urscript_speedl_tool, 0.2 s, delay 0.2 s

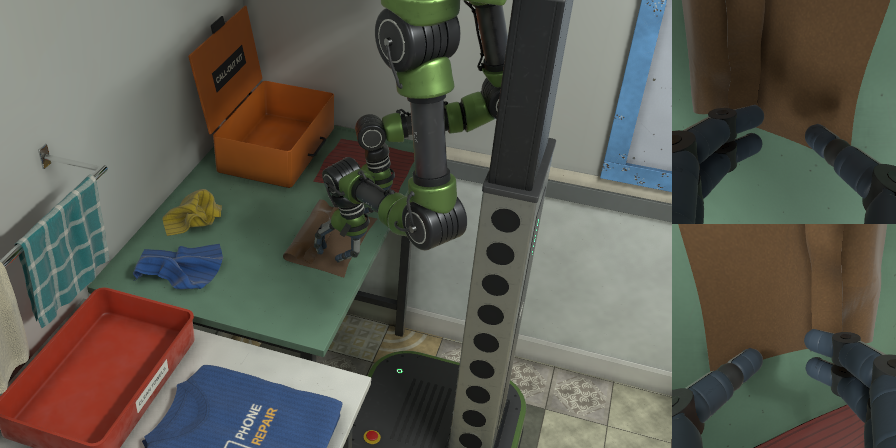R 72 1356 1869, -38 91 14, -86 -41 31, 31, tips 0 -25 145, 12 23 147, -12 23 147. L -1 1356 1672, -39 91 14, 86 41 -31, 30, tips 0 24 146, 12 -23 147, -12 -23 147. Base. Camera 1401, 1 60 80, 100 -1 0

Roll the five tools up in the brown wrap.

speedl(in_tool([0.000, -0.011, 0.005, 0.39, 0.00, 0.00]), a=5) # right
rq_move(178) # right
set_thumb([0.000, -0.014, 0.000]) # right
set_index([0.000, 0.007, 0.000]) # right
set_middle([0.000, 0.007, 0.000]) # right
speedl(in_tool([-0.002, 0.012, 0.005, -0.43, 0.04, -0.01]), a=5) # left
rq_move(179) # left
set_thumb([0.000, 0.000, 0.000]) # left
set_index([0.000, -0.007, 0.000]) # left
set_middle([0.000, -0.007, 0.000]) # left
set_base([0.000, 0.000, 0.00])
